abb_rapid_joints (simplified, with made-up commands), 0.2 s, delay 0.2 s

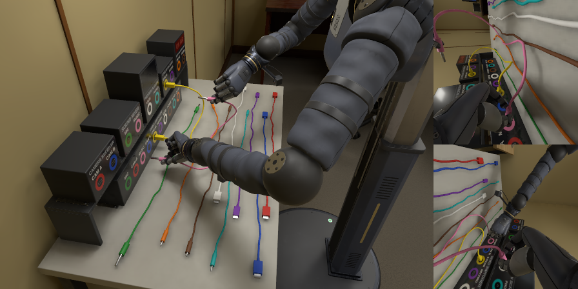R joints 26 36 -68 128 2 -52 -23, 430 -4 190, 79 0 -62, 0 100 0, 3, tips 13 34 125, 16 57 126, 7 45 64, -10 43 57, -21 42 52. L joints 35 46 -76 92 -7 -9 -4, 552 146 52, 79 2 -61, -3 100 0, 3, tips 13 -34 125, 16 -58 126, 7 -45 64, -10 -43 57, -22 -41 52. Torso joints 800. Base. Camera 265 830 673, 15 -77 -61, -98 -19 0
T_ROB_R: MoveAbsJ [26.5,36.0,-67.6,128.4,2.2,-51.6,-22.8], v10, fine, tool0;
T_ROB_R: g_MoveTo 2.7;
T_ROB_R: Set_thumb [13.0,33.5,124.7];
T_ROB_R: Set_index [15.8,57.5,125.7];
T_ROB_R: Set_middle [6.7,44.9,64.2];
T_ROB_R: Set_ring [-10.3,42.6,57.4];
T_ROB_R: Set_little [-21.5,41.6,51.9];
T_ROB_L: MoveAbsJ [35.3,45.9,-76.4,91.7,-7.1,-8.5,-4.3], v10, fine, tool0;
T_ROB_L: g_MoveTo 2.6;
T_ROB_L: Set_thumb [13.1,-34.1,124.7];
T_ROB_L: Set_index [15.7,-58.3,125.8];
T_ROB_L: Set_middle [6.8,-45.0,63.9];
T_ROB_L: Set_ring [-10.1,-42.8,57.2];
T_ROB_L: Set_little [-21.5,-41.0,51.6];
Set_torso [799.5];
Set_base [0.0,0.0,0.0];

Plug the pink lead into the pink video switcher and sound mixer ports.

T_ROB_R: g_MoveTo 0.0;
T_ROB_R: Set_thumb [14.9,42.7,122.4];
T_ROB_R: Set_index [17.0,49.3,123.0];
T_ROB_R: Set_middle [6.7,44.9,64.3];
T_ROB_R: Set_ring [-10.4,42.6,57.4];
T_ROB_R: Set_little [-21.0,41.6,52.0];
T_ROB_L: MoveAbsJ [37.2,43.7,-77.1,87.9,-6.1,-8.1,-4.0], v80, fine, tool0;
T_ROB_L: g_MoveTo 0.0;
T_ROB_L: Set_thumb [14.9,-42.5,122.5];
T_ROB_L: Set_index [16.9,-50.5,123.5];
T_ROB_L: Set_middle [6.7,-45.0,64.1];
T_ROB_L: Set_ring [-10.2,-42.9,57.1];
T_ROB_L: Set_little [-21.2,-41.0,51.7];
